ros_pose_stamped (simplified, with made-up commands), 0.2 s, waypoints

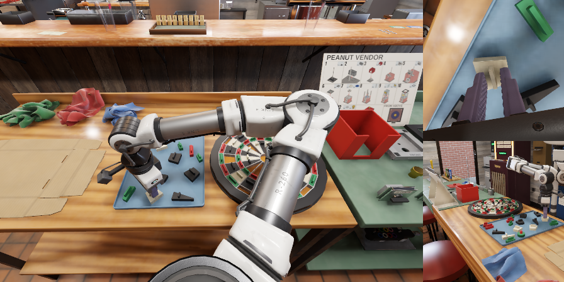R 568 125 36, 0 0 -100, 79 61 0, 18. Base. Camera 251 -12 526, 71 -10 -69, -14 -99 0
pose: {position: {x: 0.5675, y: 0.1245, z: 0.0364}, orientation: {x: -0.442, y: -0.897, z: -0.001, w: 0.000}}
gripper: {position: 0.0177}
base: {forward: 0.0000, left: 0.0000, turn_left: 0.000}

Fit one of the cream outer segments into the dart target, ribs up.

pose: {position: {x: 0.5676, y: 0.1243, z: 0.0325}, orientation: {x: -0.442, y: -0.897, z: -0.001, w: 0.000}}
gripper: {position: 0.0000}
base: {forward: -0.0001, left: 0.0000, turn_left: 0.000}
